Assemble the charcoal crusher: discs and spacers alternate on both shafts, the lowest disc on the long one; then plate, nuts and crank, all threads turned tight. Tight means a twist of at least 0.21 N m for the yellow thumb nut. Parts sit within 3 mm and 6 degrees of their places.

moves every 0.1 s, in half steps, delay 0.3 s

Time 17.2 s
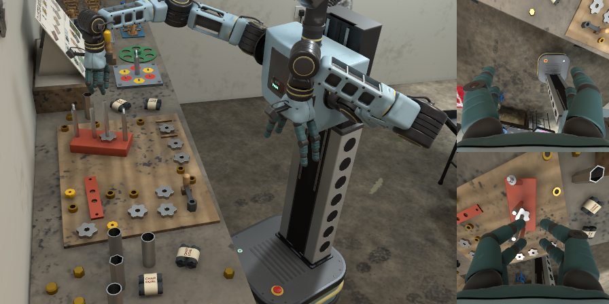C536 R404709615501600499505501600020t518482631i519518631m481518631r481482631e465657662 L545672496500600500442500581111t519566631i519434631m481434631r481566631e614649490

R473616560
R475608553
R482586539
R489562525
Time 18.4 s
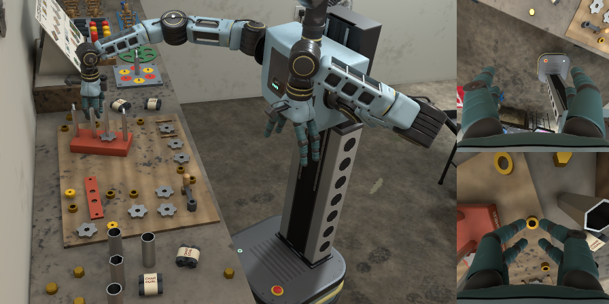C536 R393745635500600500506500600018t518483631i519517631m481517631r481483631e463673662 L545672496500600500442500581111t519566631i519434631m481434631r481566631e614649490

R500542498500498502500
R500554498
R500548498t500506500i500496500m500496500r500505500
R502532500
R502518500500500500500t500506500i500496500m500496500
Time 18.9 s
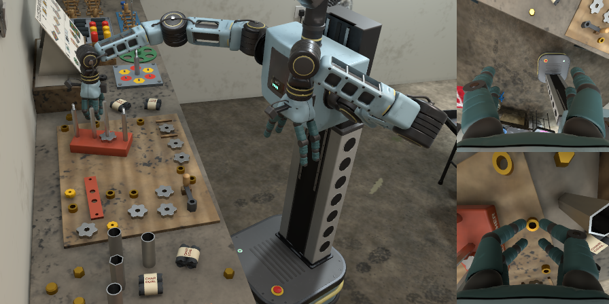C536 R393748635500600500506500600018t518483631i519517631m481517631r481483631e463675661 L545672496500600500442500581111t519566631i519434631m481434631r481566631e614649490

Rt500506499i500496500m500496500r500505500
Rt500506499i500496500m500496500r500505500
Rt500505500i500496500m500495500r500505500
Rt500504500i500496500m500495500r500505500
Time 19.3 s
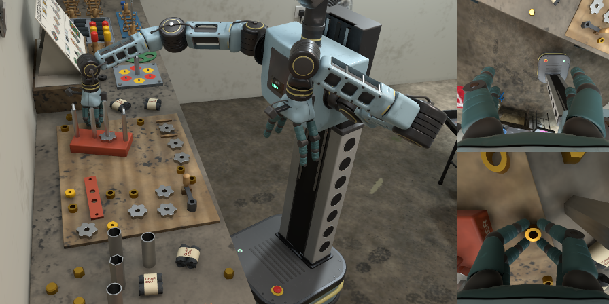C536 R392755635500600500505500600009t518488631i519514631m481514631r481487631e462678659 L545672496500600500442500581111t519566631i519434631m481434631r481566631e614649490

Ri500496500m500501500r500499500
Ri500496500r500499500
Rt500501500i500497500m500499500r500501500
R504492500t500505498i500493497m500490497r500510497
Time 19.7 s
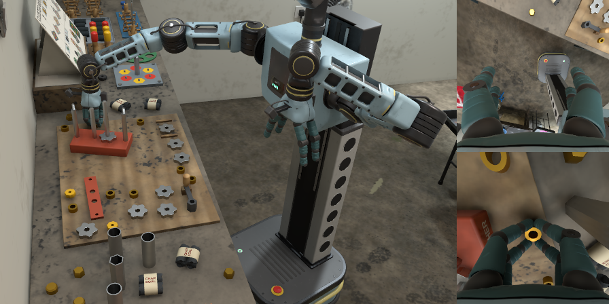C536 R392755634500600500505500600000t518494631i519509631m481510631r481492631e462679658 L545672496500600500442500581111t519566631i519434631m481434631r481566631e614649490

R504456496t500510495i500486493m500483493r500517493
R505416488t500514493i500481489m500479490r500520489e499454514
R510388467
R515384449m500485492
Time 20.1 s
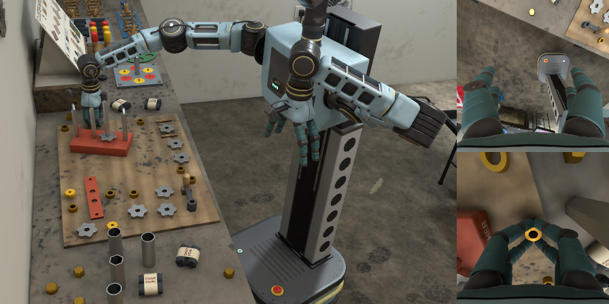C536 R392755634500600500505500600000t518495631i519508631m481509631r481493631e462679658 L545672496500600500442500581111t519566631i519434631m481434631r481566631e614649490

R518388431
R518392421r500515492
R518394417
R520396417
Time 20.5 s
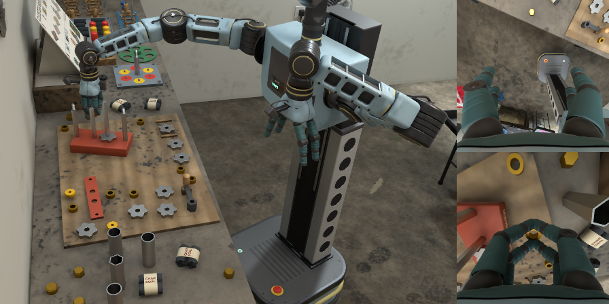C536 R394740630500600500505500600000t519498630i519505630m481504630r481498629e463670661 L545672496500600500442500581111t519566631i519434631m481434631r481566631e614649490

R520398419
R518406425
R515424439r500515491
R512446457500502500500
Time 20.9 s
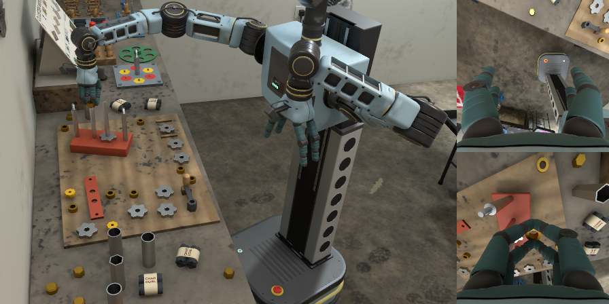C536 R396722617500600500505500600000t519499630i519505630m481504630r481498629e462663656 L545672496500600500442500581111t519566631i519434631m481434631r481566631e614649490

R509470478
R506486492
hold
R502498502
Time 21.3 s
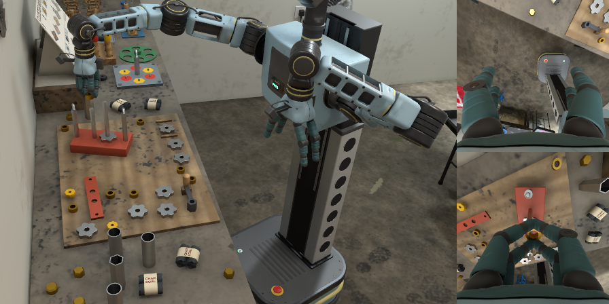C536 R399708605500600500505500600000t519498630i519505630m481504630r481498630e463658648 L545672496500600500442500581111t519566631i519434631m481434631r481566631e614649490

hold
hold
hold
hold
hold
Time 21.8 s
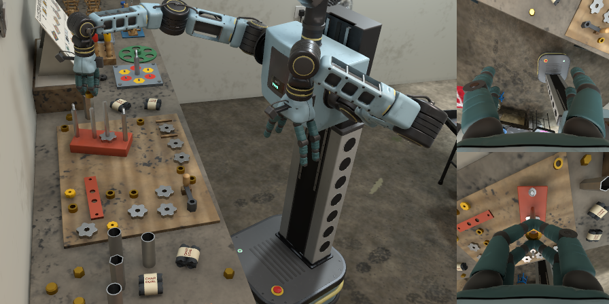C536 R399707604500600500506500600000t519499630i519505630m481504630r481498630e463657647 L545672496500600500442500581111t519566631i519434631m481434631r481566631e614649490

hold
R504500504
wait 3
R502498500
R502502500
R504522498
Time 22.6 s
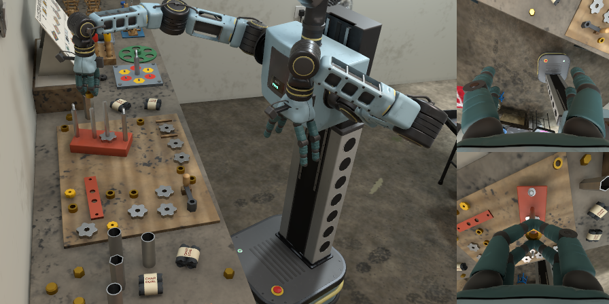C536 R399707604500600500506500600000t519499630i519505630m481504630r481498629e463657647 L545672496500600500442500581111t519566631i519434631m481434631r481566631e614649490

R506542498
R504552498
R504546500
R502538502
